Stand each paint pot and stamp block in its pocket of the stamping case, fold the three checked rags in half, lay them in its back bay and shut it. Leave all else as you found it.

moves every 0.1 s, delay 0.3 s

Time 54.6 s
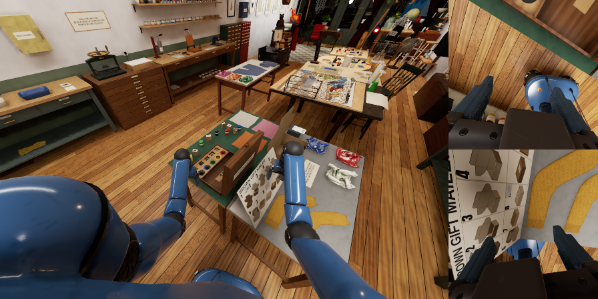C546 R576671358500600500594500467094e567637282 L453699376500600500594500467094e456651296 E519545

hold
E510501
E534505
E567510
E599514
E620517
E625517
E612516
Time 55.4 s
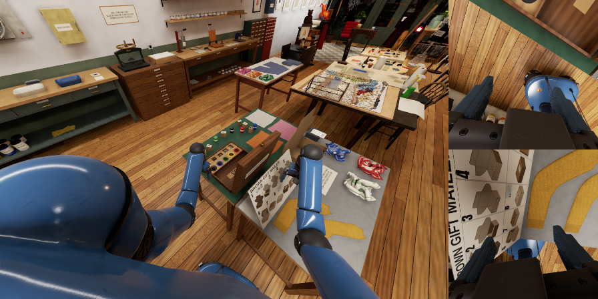C548 R604670338500600500584500446094e577637267 L489699384500600500584500446094e473650306 E532547

E585512
hold
hold
hold
hold
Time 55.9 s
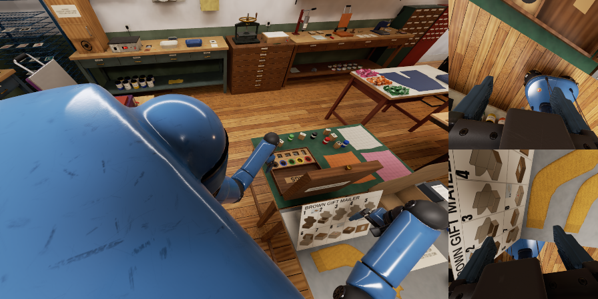C552 R645668270500600500544500410094e585635224 L571697370500600500543500410094e517649312 E563552

hold
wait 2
R498503495
R496508488
R493514479
R490518471
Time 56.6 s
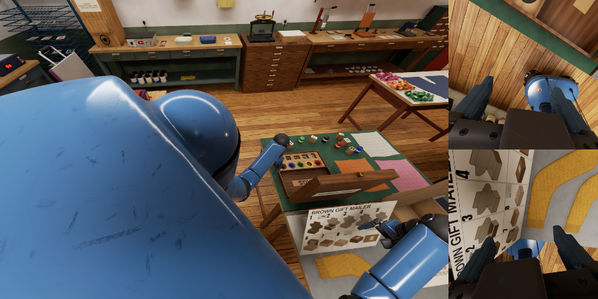C552 R646669267500600500541500409094e585636221 L574697368500600500541500409094e519649312 E565552

R488521466
R488522464
R488523464
R488523464
R488523465
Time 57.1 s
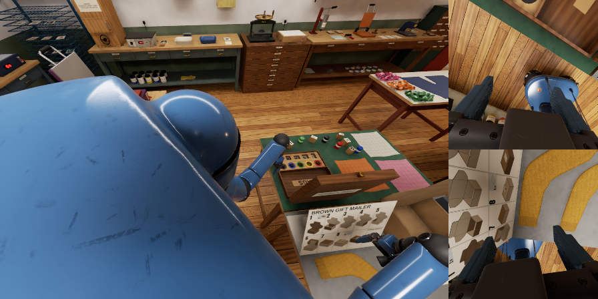C552 R641678253500600500541500409094e576645211 L574697368500600500541500409094e519649312 E565552

R488522465
R487520464
R485517463
R483514462
R481511462
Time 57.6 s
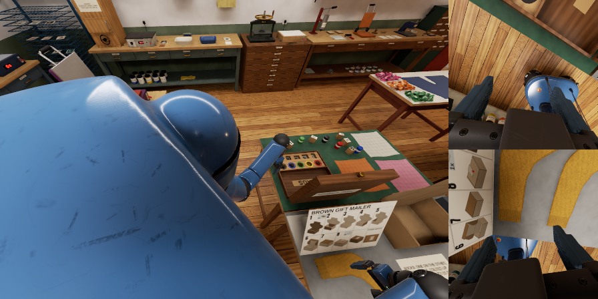C552 R635690233500600500541500409094e563652199 L574697368500600500541500409094e519649312 E565552

R481510462
R481510462
R480509462
R480509462
R482509463
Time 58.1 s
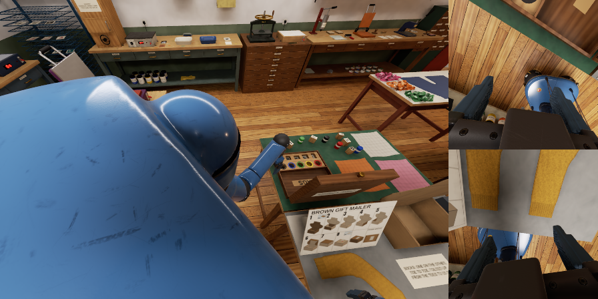C552 R625697212500600501541500409094e548656190 L575697368500600500541500409094e519649312 E565552

R483509466
R487506475
R492504484
R496502492
hold
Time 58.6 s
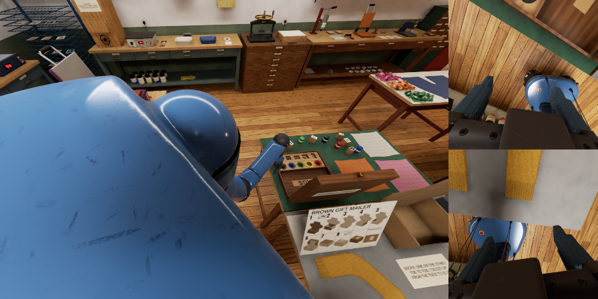C552 R614702193500600501541501409094e535657187 L575697368500600500541500409094e519649312 E565552

hold
hold
E493501
E473503
E442505
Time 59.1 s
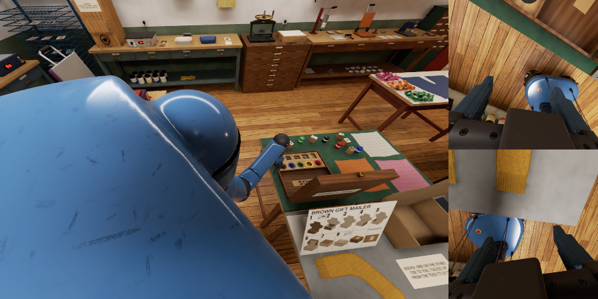C552 R613703190500600500541500409094e534657187 L574697368500600500541500409094e519649312 E565552

E409508
E381511
E363513
E356513
E362513
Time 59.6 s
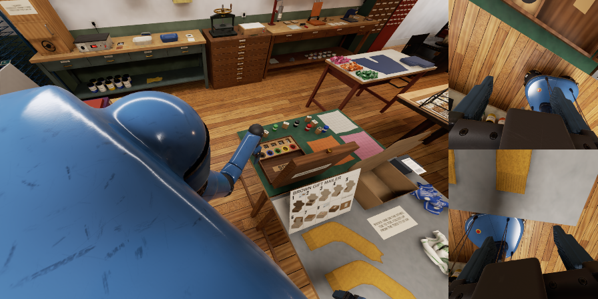C554 R620702229500600500569500428094e547656200 L525696384500600500569500427094e491648313 E546554

E380511
E409508
E445505
hold
hold
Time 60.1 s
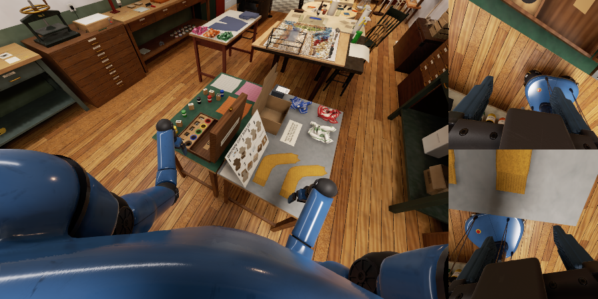C558 R595701305500600500599500489094e557655236 L422695363500600500599500489094e442647286 E505557

hold
hold
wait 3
B500503499
B499509499
B498517498
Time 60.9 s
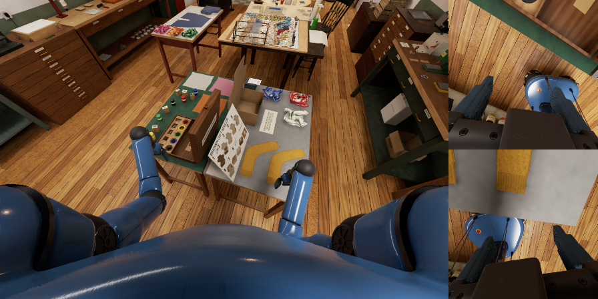C558 R588701313500600500600500499094e557655241 L410695355500600500600500498094e437647281 E500558

B498524496
B498530495
B497536494
B496541494
B496545493
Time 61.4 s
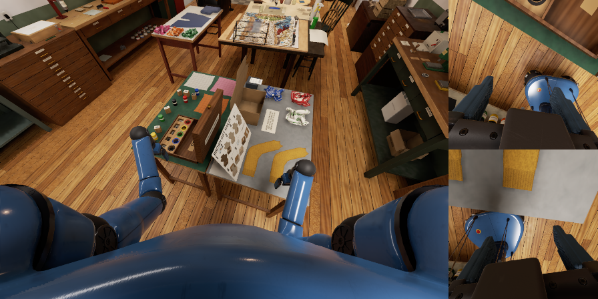C558 R587701314500600500600500499094e556655241 L409695355500600500600500498094e436647281 E500558

B496548492
B496551491
B496554491
L499500500 B496555491
B496555491
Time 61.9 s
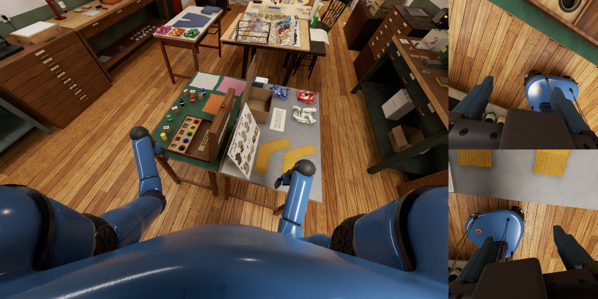C558 R587701314500600500600500499094e556655241 L410695355500600500600500498094e437647281 E500558

B496555491
B496554491
B496551492
B496547493
B496543493
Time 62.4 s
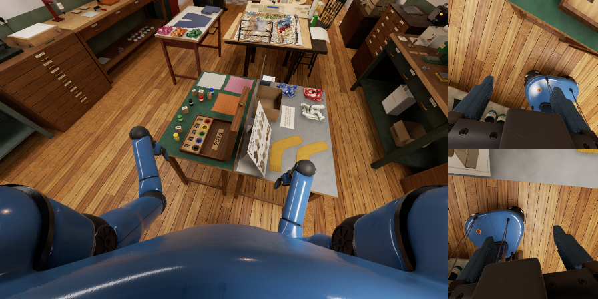C558 R588701313500600500600500499094e557655241 L410695355500600500600500498094e438647281 E500558

B497538493
B497533494
B498527496
B498521497
B499514498
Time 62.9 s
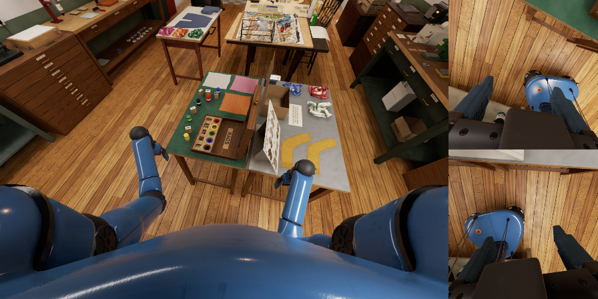C558 R588701314500600500600500499094e557655241 L410695355500600500600500498094e438647281 E500558

B499507499
hold
B500501500
hold
B500503499
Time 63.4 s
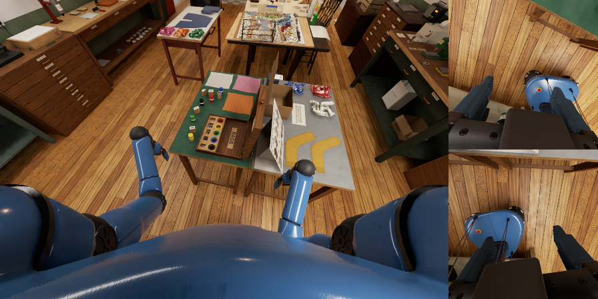C558 R588701313500600500600500499094e557655241 L410695355500600500600500498094e438647281 E500558

B500504499
B499506499
B499506499
B499506499
B500507499
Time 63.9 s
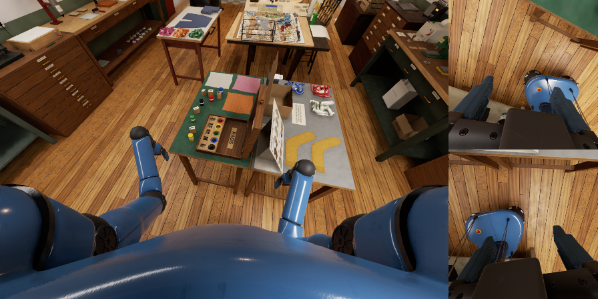C558 R588701313500600500600500499094e557655241 L410695355500600500600500498094e437647280 E500558

B500508499
B499508499
B499508499
B499509498
B499510498
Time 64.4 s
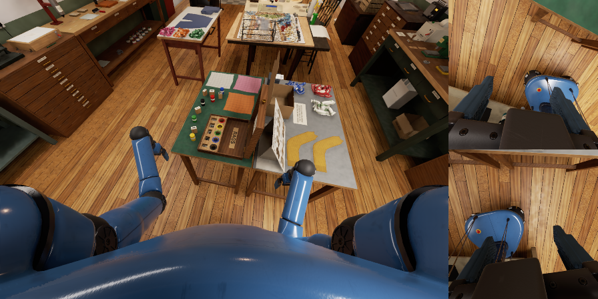C558 R587701313500600500600500499094e556655241 L410695355500600500600500498094e437647280 E500558

B499510498
B499510499
B499511498
B499511498
B499511498
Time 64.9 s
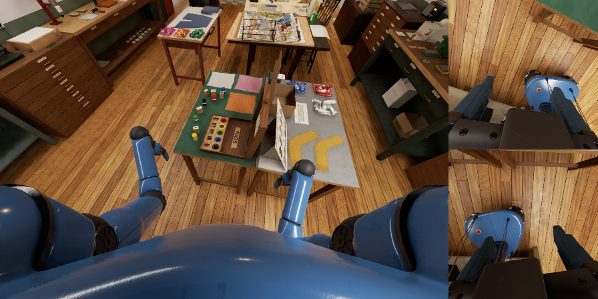C558 R588701314500600500600500499094e557655241 L410695355500600500600500498094e437647281 E500558

B499510499
B499510499
B500510498
B500510498
B499510498
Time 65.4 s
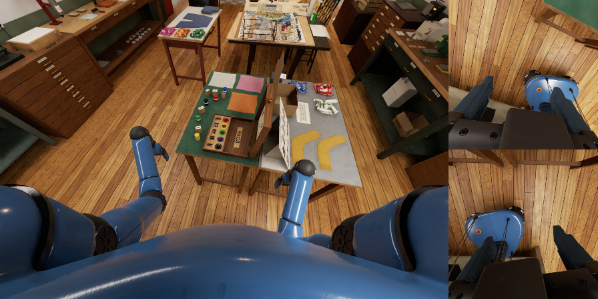C558 R588701314500600500600500499094e557655241 L410695355500600500600500498094e437647281 E500558

B499509499
B499508499
B499508499
B499508498
B500507499
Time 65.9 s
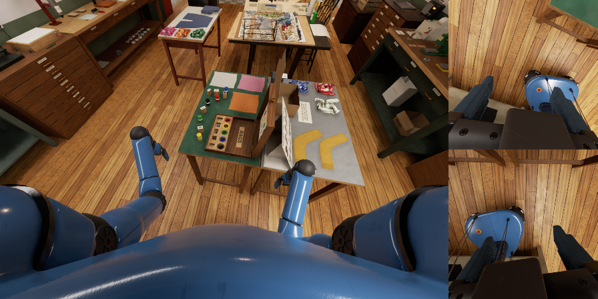C558 R588701313500600500600500499094e557655241 L410695355500600500600500498094e438647281 E500558

B500505499
B500505499
B499504499
B499503500
B500502500
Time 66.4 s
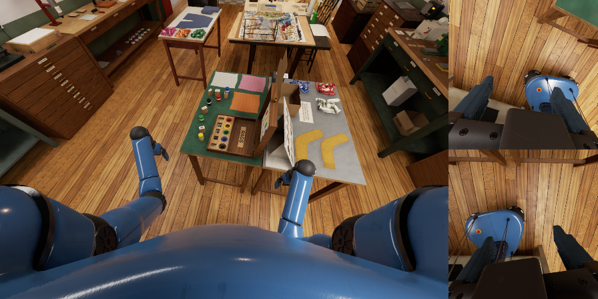C558 R588701313500600500600500499094e557655241 L410695355500600500600500498094e437647280 E500558

hold
hold
R500500501
hold
hold
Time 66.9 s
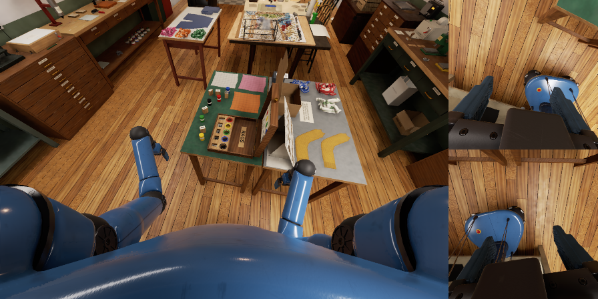C558 R588701314500600500600500499094e557655241 L410695355500600500600500498094e437647281 E500558

hold
hold
hold
hold
hold
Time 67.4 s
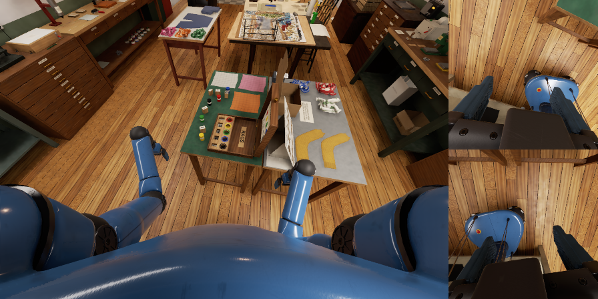C558 R588701314500600500600500499094e557655241 L410695355500600500600500498094e437647281 E500558

hold
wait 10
L500500500500492500500
L500500500500482500500
L500499500500472500500
L500499500500465500500
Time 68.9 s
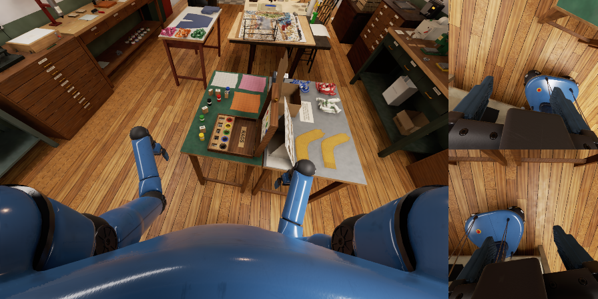C558 R588701314500600500600500499094e557655241 L410695355500600500600500500094e437647281 E500558

L500500500500462500500
L500500500500461500500
L500500500500461500500
L500500499500461500500
L500500499500461500500
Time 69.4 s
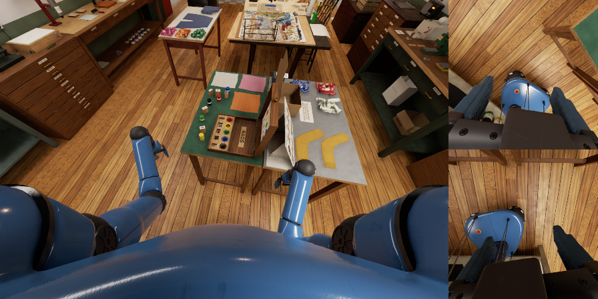C558 R588701314500600500600500499094e557655241 L410695355500600500583500556094e437647281 E500558

L500499500500462500500
L500499500500469500500
L500500500500478500500
L500500500500489500500
hold
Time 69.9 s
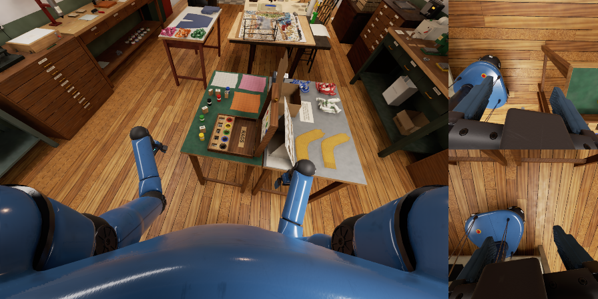C558 R588701314500600500600500499094e557655241 L410695355500600500525500597094e437647281 E500558

L500500500500500500500
hold
hold
B501504499
B504511496
L499500500 B508519493
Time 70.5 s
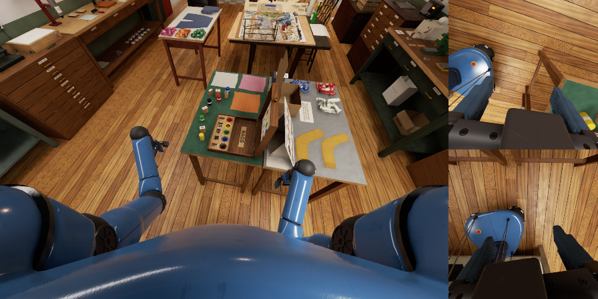C558 R588701314500600500600500499094e557655241 L410695355500600500511500599094e437647281 E500558

B511526491
B513534488
B515541486
B518546484
B520550482
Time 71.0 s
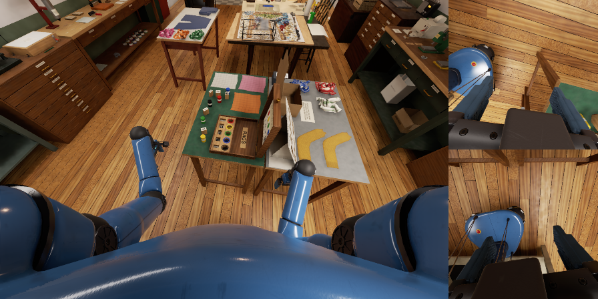C558 R587701314500600500600500499094e556655241 L409695355500600500511500599094e436647281 E500558

B522554480
B523558479
B525562478
B526564477
B526565477
